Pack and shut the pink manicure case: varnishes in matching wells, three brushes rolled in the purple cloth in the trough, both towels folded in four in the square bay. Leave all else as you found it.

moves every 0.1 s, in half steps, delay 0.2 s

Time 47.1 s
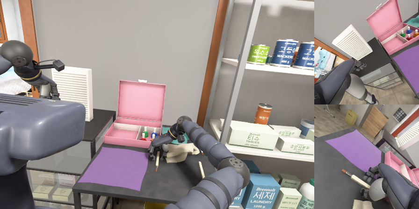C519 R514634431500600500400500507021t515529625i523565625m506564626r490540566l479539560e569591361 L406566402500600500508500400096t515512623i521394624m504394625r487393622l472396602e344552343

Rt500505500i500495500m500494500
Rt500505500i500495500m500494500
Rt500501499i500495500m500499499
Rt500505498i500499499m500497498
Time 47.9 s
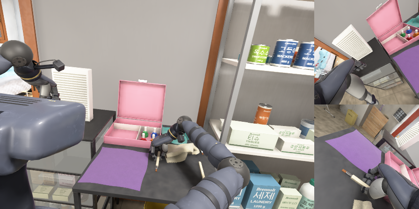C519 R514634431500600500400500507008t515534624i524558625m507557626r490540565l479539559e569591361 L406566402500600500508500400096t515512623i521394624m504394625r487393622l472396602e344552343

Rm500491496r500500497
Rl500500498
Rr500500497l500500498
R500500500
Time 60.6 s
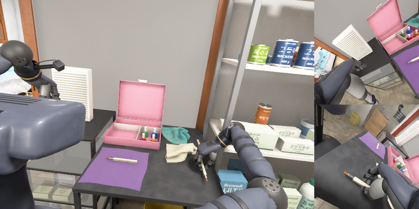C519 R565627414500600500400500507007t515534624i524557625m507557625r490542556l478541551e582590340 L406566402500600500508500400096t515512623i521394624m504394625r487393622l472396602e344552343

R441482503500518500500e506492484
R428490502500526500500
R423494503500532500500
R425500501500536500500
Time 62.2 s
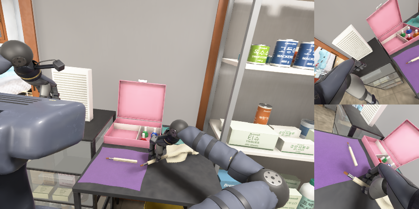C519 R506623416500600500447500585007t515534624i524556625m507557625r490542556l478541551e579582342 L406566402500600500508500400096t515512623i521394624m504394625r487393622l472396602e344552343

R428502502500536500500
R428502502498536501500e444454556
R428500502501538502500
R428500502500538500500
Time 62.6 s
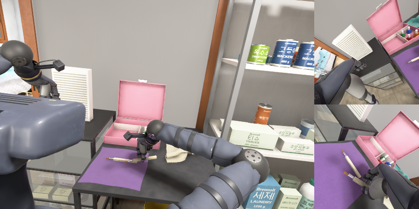C519 R491624416500600500472500596007t515534624i524556625m507557625r490542556l478541551e569573354 L406566402500600500508500400096t515512623i521394624m504394625r487393622l472396602e344552343

R428502499500536500500
R434510500500534500500
R442516501500530500500e425476543
R464524501500518500500e451488527
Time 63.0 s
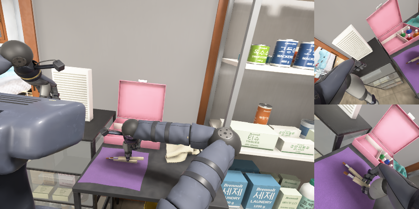C519 R476625416500600500498500600007t515534624i524556625m507557625r490542556l478541551e553565366 L406566402500600500508500400096t515512623i521394624m504394625r487393622l472396602e344552343

R487528499
R502520499
hold
hold
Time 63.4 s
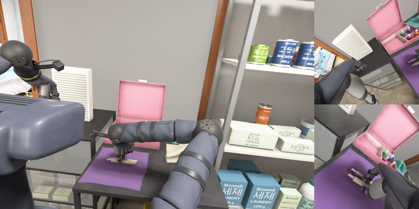C519 R471630417500600500507500600007t515534624i524556625m507557625r490542556l478541551e546564370 L406566402500600500508500400096t515512623i521394624m504394625r487393622l472396602e344552343

hold
hold
hold
R500504500
R500508500500502500500
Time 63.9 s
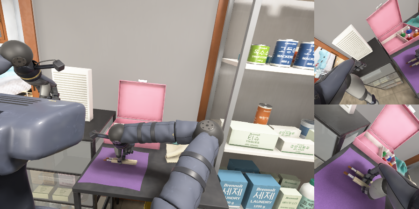C519 R471630416500600500506500600007t515534624i524556625m507557625r490542556l478541551e546565370 L406566402500600500508500400096t515512623i521394624m504394625r487393622l472396602e344552343

R500510500
R500510500500502500500
R500510500
R500510500
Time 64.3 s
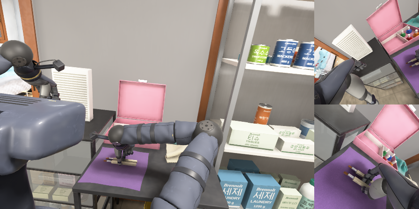C519 R471632417500600500508500600007t515534624i524556625m507557625r490542556l478541551e546565371 L406566402500600500508500400096t515512623i521394624m504394625r487393622l472396602e344552343

hold
hold
hold
Rt501507498i499497499m499496498
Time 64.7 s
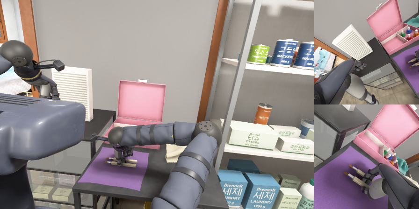C519 R471633417500600500508500600007t515534624i524556625m507557625r490542556l478541551e546566371 L406566402500600500508500400096t515512623i521394624m504394625r487393622l472396602e344552343

Rt500499500i500499500m500499500
Rt500498500i500501500m500502500
Rt500498500i500503500m500503500
Rt500497500i500504500m500504500
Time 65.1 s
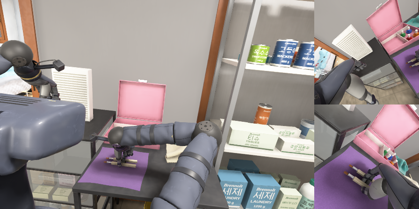C519 R471633417500600500508500600010t515532625i524557626m507557626r490542556l478541551e546566371 L406566402500600500508500400096t515512623i521394624m504394625r487393622l472396602e344552343

Rm500504500
Rt500499500i500502500
Rt500501500m500503500
hold
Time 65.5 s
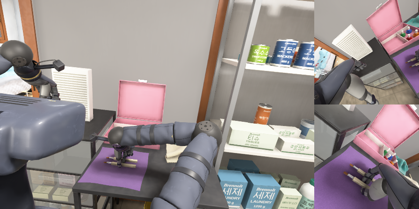C519 R471633417500600500508500600016t515530624i524561626m507561625r490542556l478541551e546566371 L406566402500600500508500400096t515512623i521394624m504394625r487393622l472396602e344552343

Rm501501500
hold
hold
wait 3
R499484498m499499501
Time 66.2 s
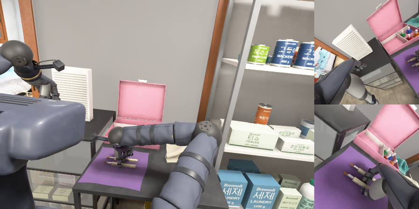C519 R471633417500600500508500600016t515531625i524561626m508563625r490542556l478541551e546566371 L406566402500600500508500400096t515512623i521394624m504394625r487393622l472396602e344552343

R499466498
R500456500i500501500m499501500r500499502l500499502
R501454502500502500500m500501499r500499506l501498505e501478487
R505452504500504500500i500501500r500499505l500499504e504476485
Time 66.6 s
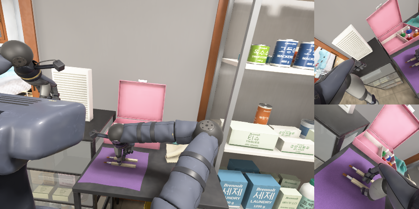C519 R471627416500600500508500600016t515531625i524562626m507562626r490542556l478541551e546564370 L406566402500600500508500400096t515512623i521394624m504394625r487393622l472396602e344552343

R515450507501506502500e506480484
R541462520500518503500r500500502l500500502
R565478533500528503500r500500502
R578490541500534503500r500500502
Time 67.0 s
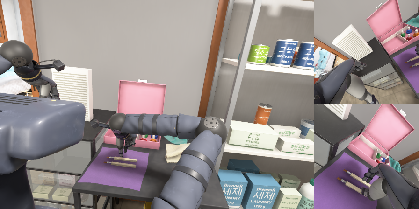C519 R475617419499600500515500599017t515531625i524562626m507563625r490541561l478540556e548560366 L406566402500600500508500400096t515512623i521394624m504394625r487393622l472396602e344552343

R580494544502536503500r500500502l500500502
R579496542502536503500r500500502e522506487
R580498541501536502500r500500502e516504488
R580496541501536502500r500500502l501500501e514508492
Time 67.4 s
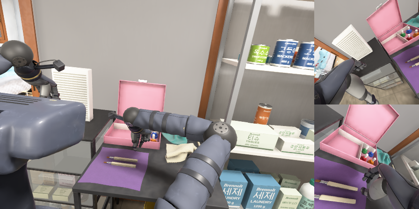C519 R492616428496600501540500592017t515531625i524562626m507563625r490541564l478539558e554562363 L406566402500600500508500400096t515512623i521394624m504394625r487393622l472396602e344552343

R579496542502536503500e513508494
R579496542504536502500
R578496541504536502500
R579498540503536500500
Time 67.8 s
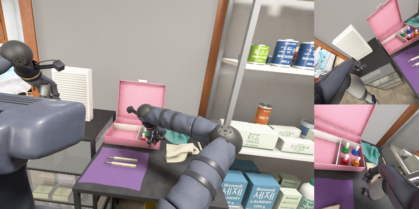C519 R509615437495600504563500578017t515531625i524562626m507563625r490541566l479539559e557564362 L406566402500600500508500400096t515512623i521394624m504394625r487393622l472396602e344552343

R580498541503536500500
R579496542504536502500e495502506
R578496541504536502500
R578496541503536500500
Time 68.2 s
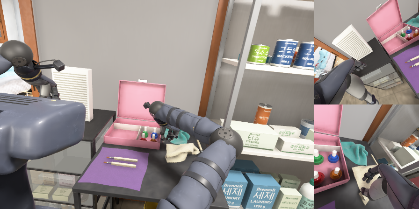C519 R527614446494600507582501558017t515531625i524562626m507563625r490541566l479539559e557566363 L406566402500600500508500400096t515512623i521394624m504394625r487393622l472396602e344552343

R578498541503536500500
R579496542504536499500
R578496541504536499500
R578498541504534499500e466510529
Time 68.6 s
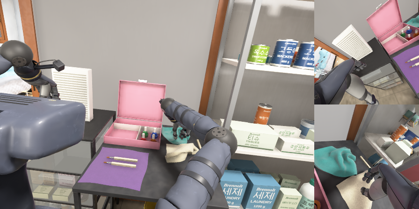C519 R544614455496599510594501534017t515531625i524562626m507563625r490541566l479539559e554568367 L406566402500600500508500400096t515512623i521394624m504394625r487393622l472396602e344552343

R578500538504532499500e461512532
R575504530504528499500
R571508524502522499500
R566512517502516499500
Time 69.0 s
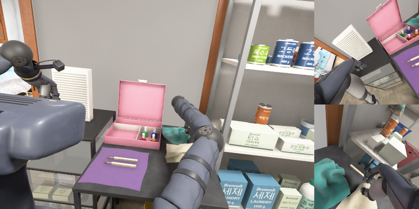C519 R561614463498599513599500510017t515531625i524562626m507563625r490541566l479539559e547572374 L406566402500600500508500400096t515512623i521394624m504394625r487393622l472396602e344552343

R561516513502514499500
R546526509502510499500
R529538506502506499500
R512542504
